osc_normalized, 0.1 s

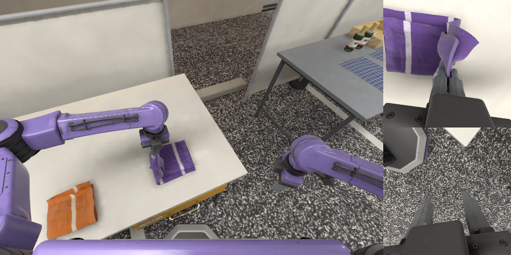R 316 -305 930, 0 0 -100, 94 -33 -1, 51. L 432 143 934, -5 14 -99, -33 93 15, 7. Base. Head 0 54. Camera 123 0 1523, 58 0 -81, 0 -100 0

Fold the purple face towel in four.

[0.000, 0.003, 0.000, 0.000, 0.000, 0.000, -0.09, -0.019, 0.049, 0.001, -0.002, 0.000, 0.025, 0.89, 0.000, 0.000, -0.029, 0.000, 0.000]
